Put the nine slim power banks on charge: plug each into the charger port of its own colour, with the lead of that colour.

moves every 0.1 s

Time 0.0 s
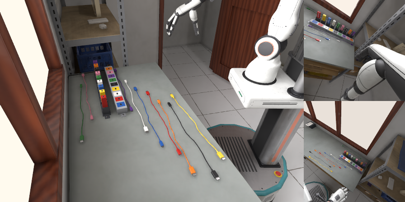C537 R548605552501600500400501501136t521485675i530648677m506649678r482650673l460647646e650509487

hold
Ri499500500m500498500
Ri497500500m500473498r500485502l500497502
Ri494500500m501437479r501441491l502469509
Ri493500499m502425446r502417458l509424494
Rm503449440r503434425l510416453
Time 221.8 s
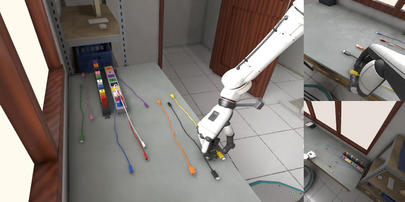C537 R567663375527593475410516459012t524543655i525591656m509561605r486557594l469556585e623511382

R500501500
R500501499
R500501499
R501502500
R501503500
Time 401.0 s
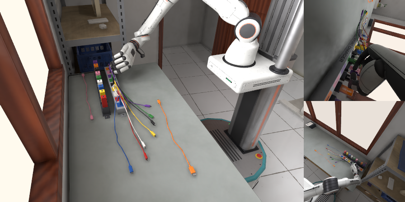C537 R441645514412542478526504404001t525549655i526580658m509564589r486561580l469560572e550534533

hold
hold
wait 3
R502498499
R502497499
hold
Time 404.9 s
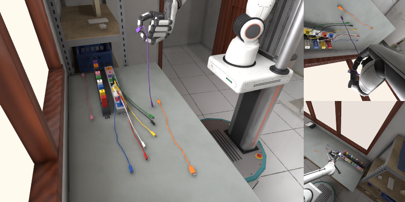C537 R488570463408508463532568434001t524549656i529579657m509564589r486561580l469560572e629492504

R509480487500499501500
R507483489500499501500t502515493i500487492
R506485491500499501500
R505488492
R504490494
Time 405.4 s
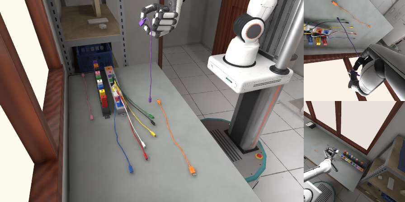C537 R492562457408507462532569435002t524549656i526579657m509564589r486561580l469560572e637493505

R503493496500499501500
R502495498
hold
hold
hold
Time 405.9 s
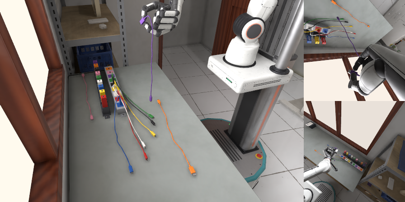C537 R492561456408506461532569435002t524549656i526579657m509564589r486561580l469560572e639494505

Rt504516492
hold
R500501501
hold
R500500501
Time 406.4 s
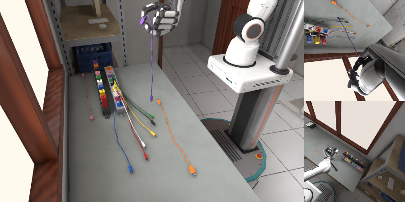C537 R492561456408506461532569435002t526548656i526579657m509564589r486561580l469560572e638494505

hold
hold
hold
hold
Rt501516491i502488493
hold
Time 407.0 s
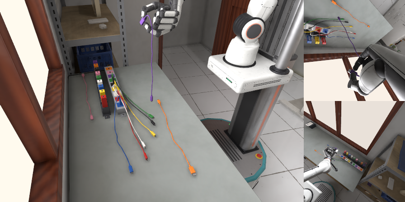C537 R492561456408506461532569435002t525549656i526579657m509564589r486561580l469560572e638494505

R500500499
R501500498500501500500
R503501497500502500500
R504502496500503500500
R505503493501504500500
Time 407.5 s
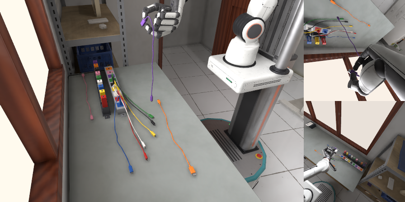C537 R493562454407506465529569434002t525549656i526579657m509564589r486561580l469560572e640494506

R506503491501504500500
R507503490500505501500
R507505489500505501500
R507505489501505500500
R507504490501505500500
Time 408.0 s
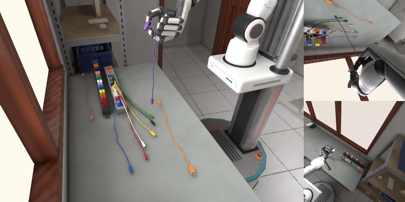C537 R496564449404505474522571433002t525549656i526579657m509564589r486561580l469560572e644495511

R507504490500505500500
R506504491500504500500
R505503493500503500500
R504502495500502500500
R503501497500502500500
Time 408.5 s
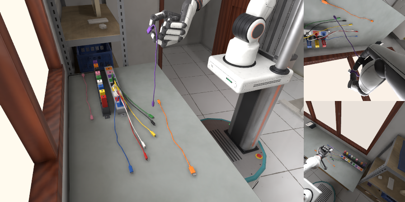C537 R499566445402505481517571432002t525549656i526579657m509564589r486561580l469560572e644496515

R502501498
hold
hold
hold
hold
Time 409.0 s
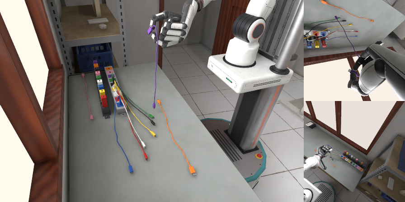C537 R499566445402505481516571432002t525549656i526579657m509564589r486561580l469560572e644496515

hold
R499500501
R499501502
R499502504501500499500
R499503506t501517490i503488494
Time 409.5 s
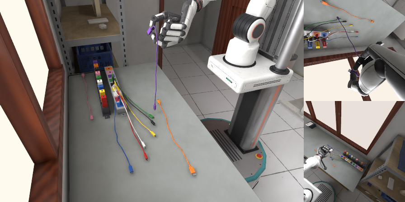C537 R499567446402506481517572432002t525549656i526579657m509564589r486561580l469560572e644496515

R498504508500499499500
R497505510500499499500
R496506512501500499500
R496507515501500498500t502513494i501486491
R495507517
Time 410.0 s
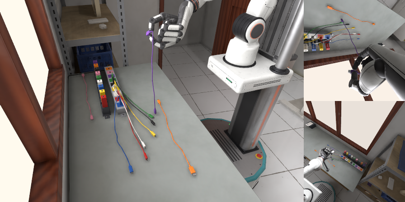C537 R497570452402508480520572433000t523552653i527582660m509564589r486561580l469560572e644495512

R494507519501500499500
R494508521501500499500
R493508522500499499500
R492507522
R492507523
